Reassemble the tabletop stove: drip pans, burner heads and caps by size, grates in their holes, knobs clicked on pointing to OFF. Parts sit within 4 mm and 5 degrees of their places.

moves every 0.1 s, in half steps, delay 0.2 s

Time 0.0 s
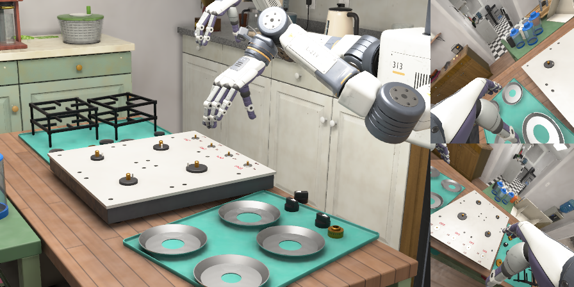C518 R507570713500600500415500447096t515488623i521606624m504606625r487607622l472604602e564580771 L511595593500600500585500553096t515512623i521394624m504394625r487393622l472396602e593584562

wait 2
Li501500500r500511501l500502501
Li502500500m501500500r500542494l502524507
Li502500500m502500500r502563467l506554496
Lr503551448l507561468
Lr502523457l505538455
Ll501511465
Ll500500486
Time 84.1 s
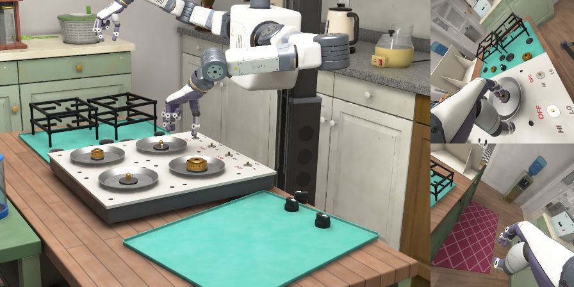C518 R398593880500600501404500472031t515524624i524569626m506569625r490540566l479539560e475575942 L479629688494599491578499437067t515495624i524413625m506412626r490460566l478461560e580573681

L478500570504558497500
L480500571502558496500
L480502571500556496500
L478500570500556496500e409538499
L478500570503558495500e409532503
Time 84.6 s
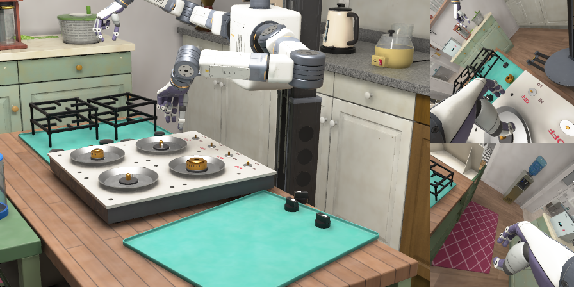C518 R398593879500600501404500472031t515524624i524569626m506569625r490540566l479539560e475575942 L474629708493600498534500406067t515495624i524413625m506412626r490460566l479461560e562585677

L478504570500558496500
L477508571500556496500
L478516570500556496500
L480524566499554497500
L484536559497548496500
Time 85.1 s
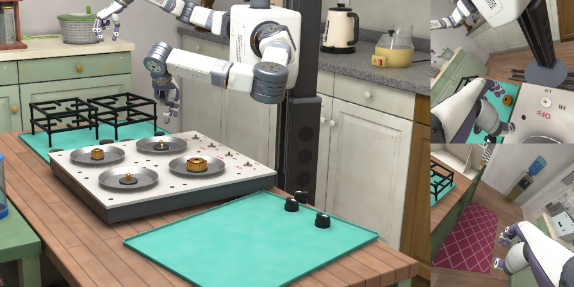C518 R398593879500600501404500472031t515524624i524569626m506569625r490540566l479539560e475575942 L468630727497600501480500402067t515495624i524413625m506412626r490460566l479461560e537594679

L486546549497540496500
L490556538499528497500
L495560524500518500500
L497548510500510500500
L498530504
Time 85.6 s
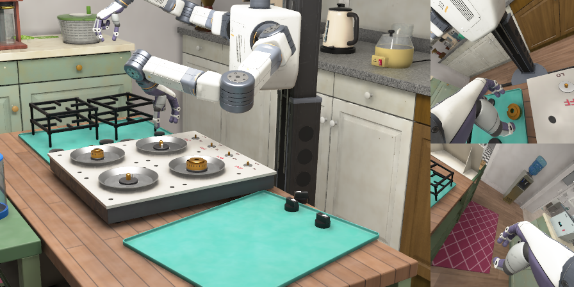C518 R398593880500600501404500472031t515524624i524569626m506569625r490540566l479539560e475575942 L464641742500600500443500418067t515495624i524413625m506412626r490460566l479461560e518603688

L499514502
L500504500
hold
hold
L501508498t500495500i500505500m500505500e501496498
L501516498e504498497
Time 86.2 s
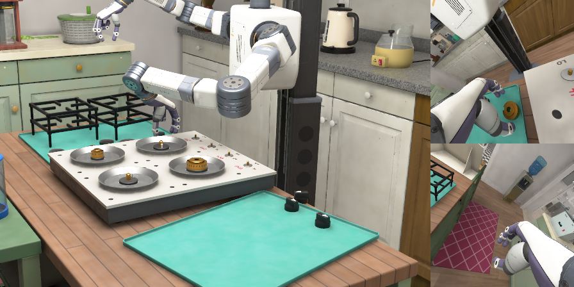C518 R398593880500600501404500472031t515524624i524569626m506569625r490540566l479539560e475575942 L464648743500600500439500421067t515495624i524413625m506412626r490460566l479461560e516606689

L501524498t500495500i500505500m500505500
L501526498t500495500i500505500m500505500
L500524500i500505500m500505500
L500518500t500496500i500505500m500506500
L500510500t500496500i500505500m500506499
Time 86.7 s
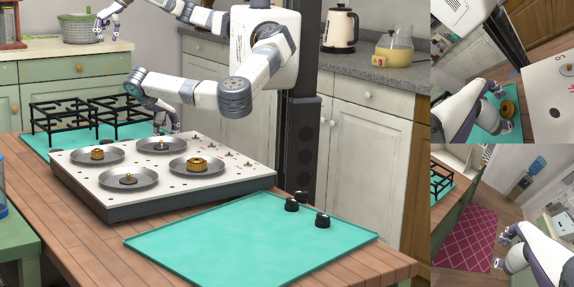C518 R398593880500600501404500472031t515524624i524569626m506569625r490540566l479539560e475575942 L464653743500600500439500420055t515489624i524419625m506418626r490460566l479461560e517607689

Lt500496500i500505500m500506500
Lt500496500i500505500m500505500
Lt500496500i500505500m500505500
Lt500501500i500505500m500506500
Lt500499500i500501500m500501500
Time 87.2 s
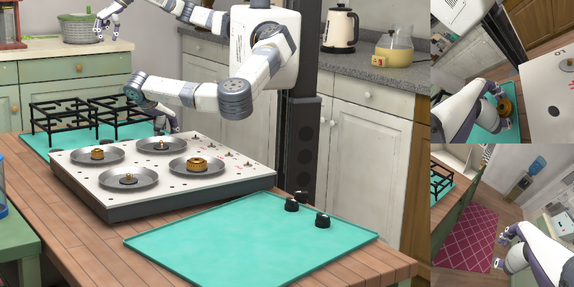C518 R398593880500600501404500472031t515524624i524569626m506569625r490540566l479539560e475575942 L464655743500600500439500420041t515483624i524427625m506427626r490460566l479461560e517608689

Lt500492499i500501499m500502499r500500499l500500499
Lt501486498i499502499m500503498r500500497l501500497
Lt501485498i499505499m500505498
Li499506499m500506498r500500497l501499497
Lt500487498i499508499m500508498r500500497l501499497
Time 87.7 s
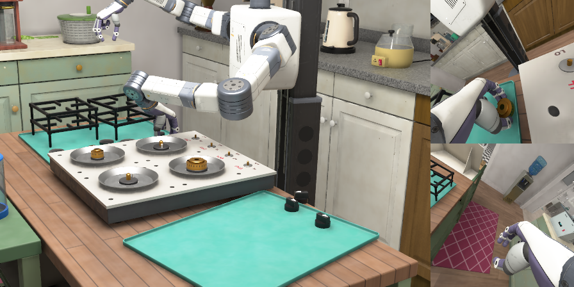C518 R398593879500600501404500472031t515524624i524569626m506569625r490540566l479539560e475575942 L464655743500600500439500420039t516482624i524428625m506428625r490460565l479461558e517608689

Lr500500497
L500498500r500500497l500500498
L500490500
L500478500r500499497l500500498
L500456500500498500500
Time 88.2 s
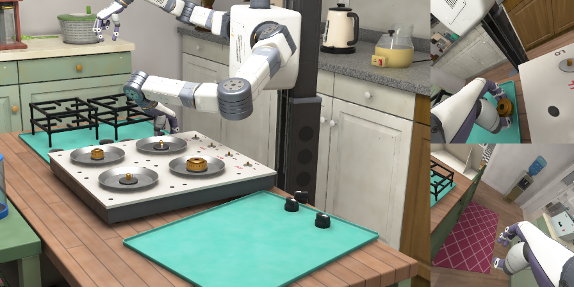C518 R398593879500600501404500472031t515524624i524569626m506569625r490540566l479539560e475575942 L464655743500600500439500420037t515481624i524429625m506429625r490460560l479460554e517608689

L499438497500494500500
L500432491500484500500i499506499r499499499l500499499
L501432485500474500500
L502442479500464500500
L500454473500458500500r500499499l500499499e541472476
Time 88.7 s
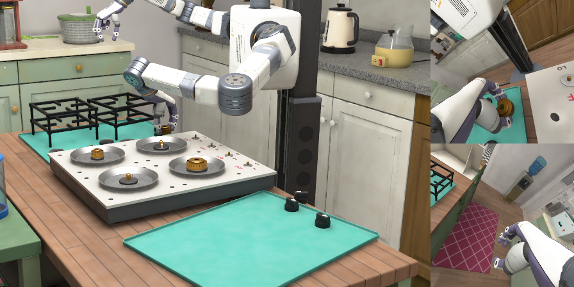C518 R398593880500600501404500472031t515524624i524569626m506569625r490540566l479539560e475575942 L464643742500600500444500417038t515482624i524429625m506429625r490459557l479460552e518603688

L499466470500450500500e550476476
L500476469500446500500e556478477
L501484467502444501500
L502490465502442501500
L502496465500442500500
